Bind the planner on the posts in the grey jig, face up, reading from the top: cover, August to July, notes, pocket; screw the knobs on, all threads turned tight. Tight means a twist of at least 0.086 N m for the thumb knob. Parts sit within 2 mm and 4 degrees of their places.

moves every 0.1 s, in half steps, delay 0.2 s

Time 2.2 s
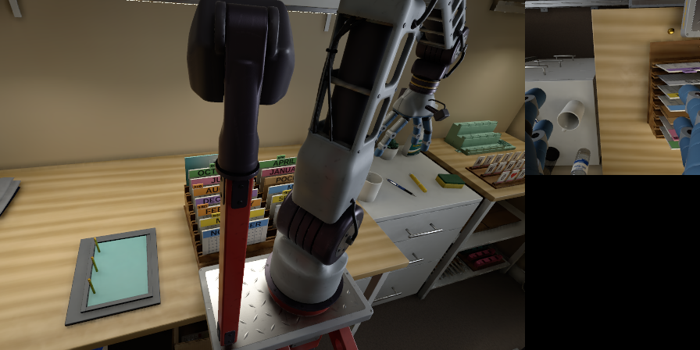C536 R598589417501600501405501470126t518426647i518574647m482574647r482426647e536492353

hold
B500499502
B500495506
B500490513
B500485519
B500481526
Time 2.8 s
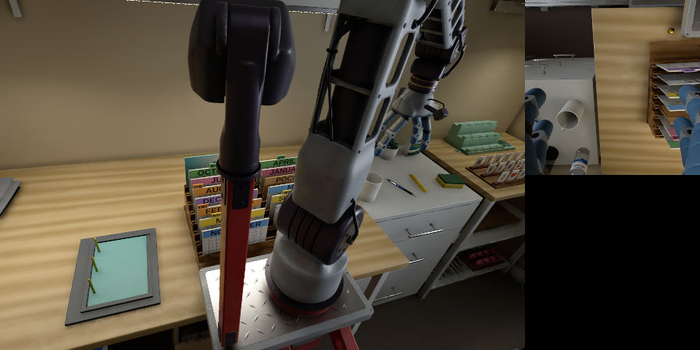C536 R597589419501600501405501468126t518426647i518574647m482574647r482426647e537492353

B499476532
B498471538
B497465543
B495460548
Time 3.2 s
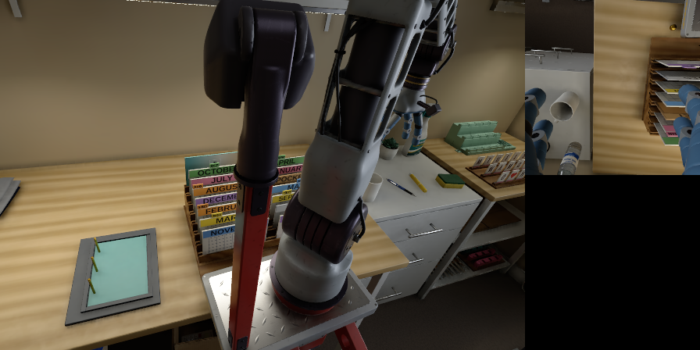C536 R594589425501600501409501460126t518426647i518574647m482574647r482426647e540492354

B493456553
B491452558
B488447562
B484444566
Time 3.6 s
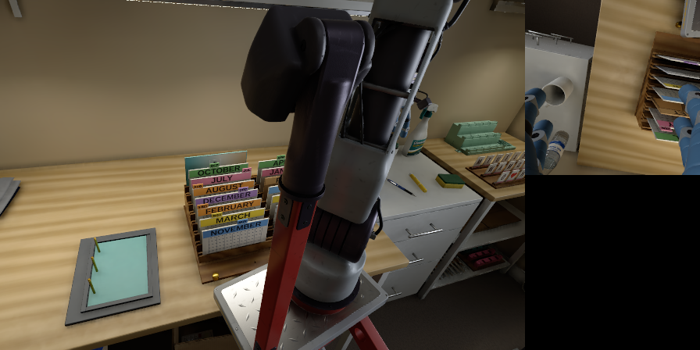C536 R590589433501600501416501445126t518426647i518574647m482574647r482426647e548492354

B480441569
B476439572
B472437574
B467437576
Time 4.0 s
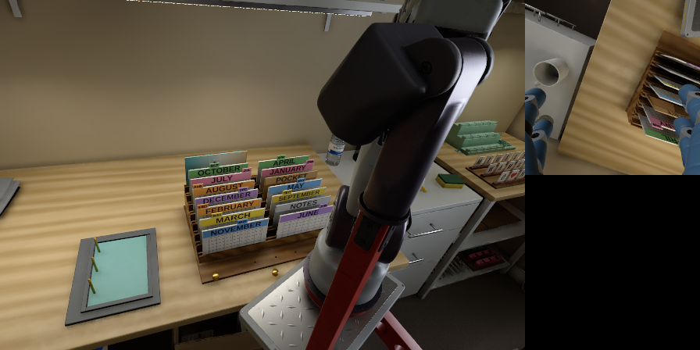C536 R587589438500600501429501429126t518426647i518574647m482574647r482426647e562492353

B462438577
B459440577
B456442577
B453445577
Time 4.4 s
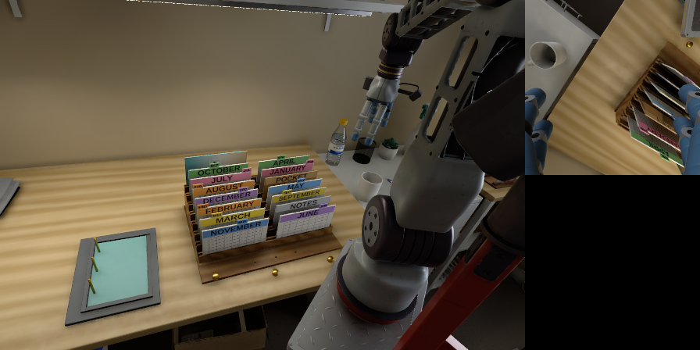C536 R586589438500600501448501415126t518426647i518574647m482574647r482426647e581492349

B450450576
B449455574
B449458572
B449463570
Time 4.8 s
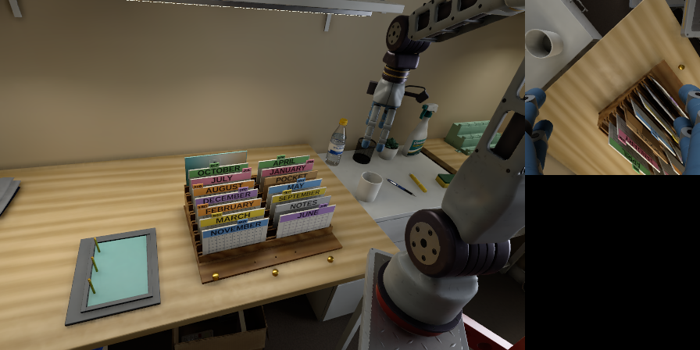C536 R588589429500600501471501404126t518426647i518574647m482574647r482426647e603492343

B450469567
B453474563
B456478558
B459482554
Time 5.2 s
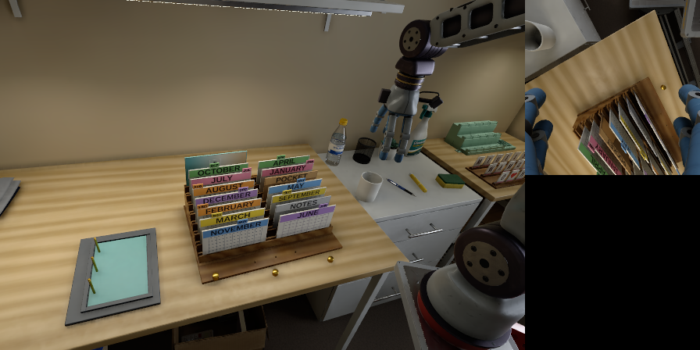C536 R592589417500600501491501400126t518426647i518574647m482574647r482426647e625492336

B463485550
B467488545
B471492539
B476494533
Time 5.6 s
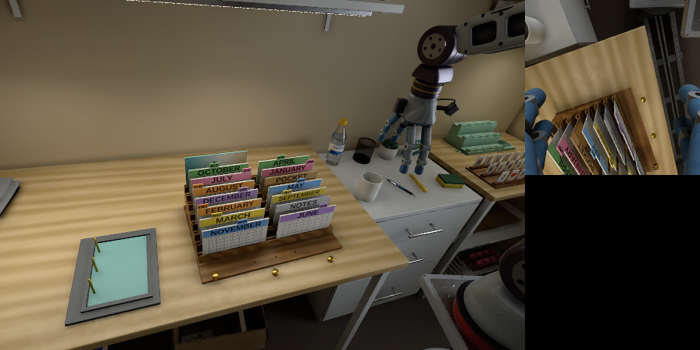C536 R596589405500600501505501400126t518426647i518574647m482574647r482426647e641492330

B481495526
B485497520
B490498514
B495498508
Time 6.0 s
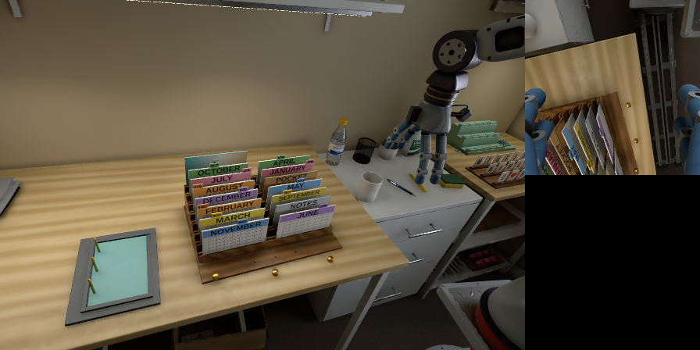C536 R598589399499600501512501401126t518426647i518574647m482574647r482426647e650492327

hold
hold
hold
hold
R496502504t500503500i500497500m500497500r500503500
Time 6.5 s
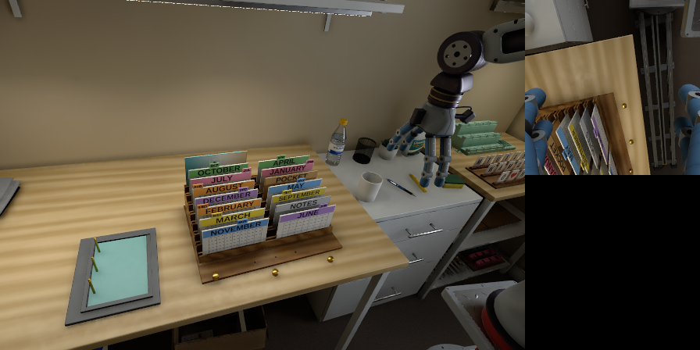C536 R598589398499600501514501401126t518426647i518574647m482574647r482426647e651492326

R490504507502498502500t500506500i500494500m500494500r500506500
R483508511t500509500i500491500m500491500r500509500
R479510515502498502500t500510500i500490500m500490500r500510500
R475514520504498502500t500509500i500490500m500490500r500510500
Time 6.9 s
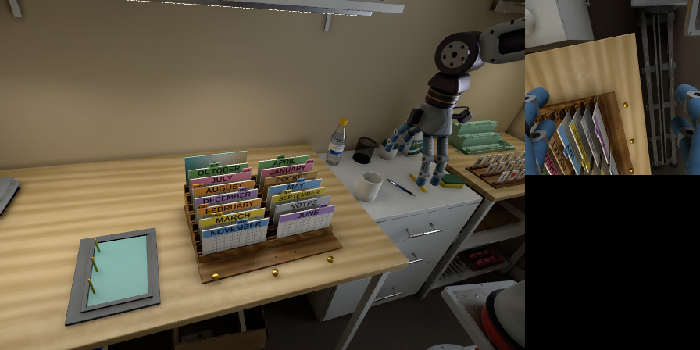C536 R596589399499600502515502401119t518433647i518567647m482567647r482433647e650492328

R471514522504496504500t500507500i500489500m500489500r500511500
R466518526506496504500t500505500i500489500m500489500r500511500
R462520531506496504500t500505500i500489500m500489500r500511500
R458520531506496504500t500506500i500489500m500489500r500511500
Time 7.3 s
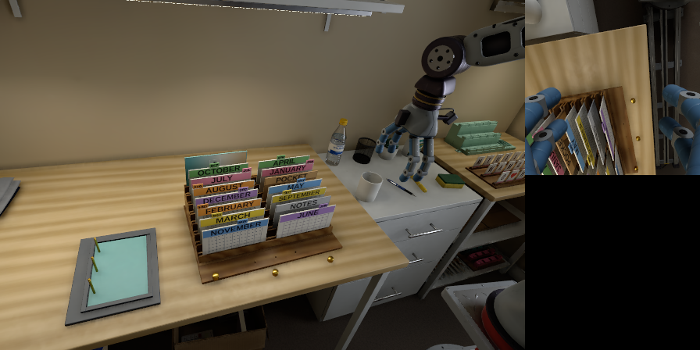C536 R590593404497600505517505402095t518443647i518554647m482554647r482446647e646492333

R458520533506496506500t500507500i500489500m500489500r500511500
R458522531506496506500t500508500i500489500m500489500r500511500
R458522531506494504500t500509500i500489500m500489500r500511500
R458522531506494504500t500509500i500489500m500489500r500511500
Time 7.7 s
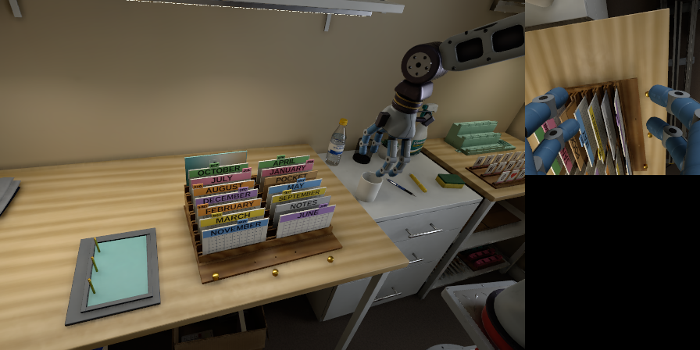C536 R580598412493599509520510403071t518453647i518539647m482539647r482461647e639494340

R458520533508496505500t500509500i500488500m500488500r500512500
R458522533508496505500t500509500i500488500m500488500r500512500
R458520531506496506500t500510500i500488500m500488500r500512500
R458522531506496506500t500510500i500488500m500488500r500512500
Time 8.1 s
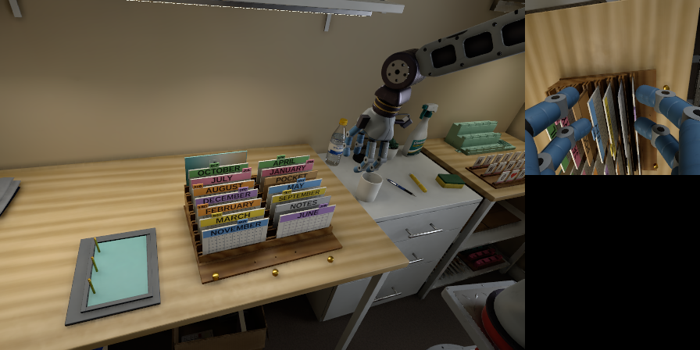C536 R571602419490599514523516404049t518463647i518527647m482527647r482473647e633496347

R458522531508496505500t500511499i500494499m500494499r500506499
R458522531506494504500t500511499i500494499m500494499r500506499
R458522531506494504500t500511500
R460524531506496506500t500505500i500499500m500499500r500501500
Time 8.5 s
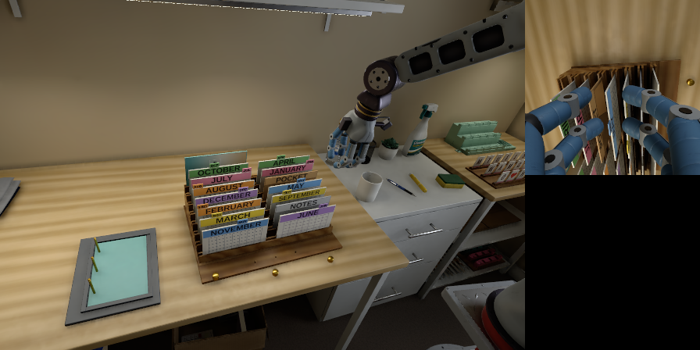C536 R562607425487598518526521406025t518476646i518517646m482517646r482483646e626499354

R462522529506496506500t500507498i500487496m500487496r500513496
R466518526506496504500t500501500i500499500m500499500r500501500
R469516522506498504500t500503501i500501501m500501501r500499501
R477516518504498504500t500507498i500492497m500492497r500508497
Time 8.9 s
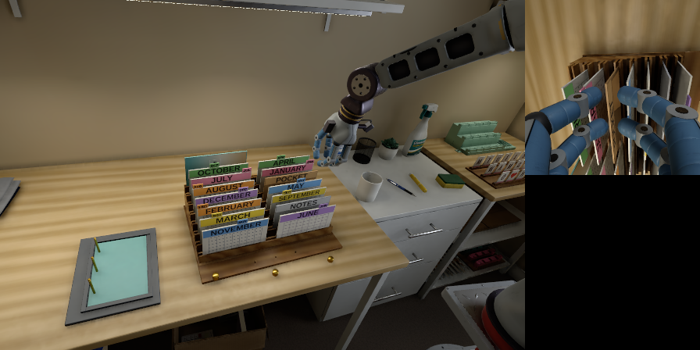C536 R553611432483596522528526408009t518484645i518509645m482509645r482491645e620503359

R481516513504498504500t500500501i500503501m500503501r500497501
R489514509t500501500i500500499m500500499r500500499
R494512504t500498501i500507502m500506502r500494502
R498506502
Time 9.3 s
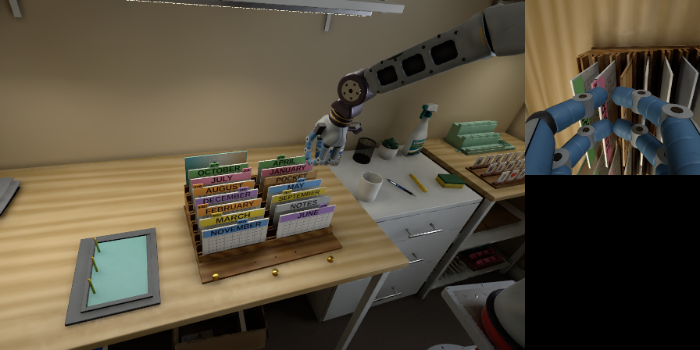C536 R549615435481595524529529409008t518486646i518510645m482510645r482490645e617505362

hold
R500500500i500501501
hold
R500502500
R502516496502498500500
R503530490
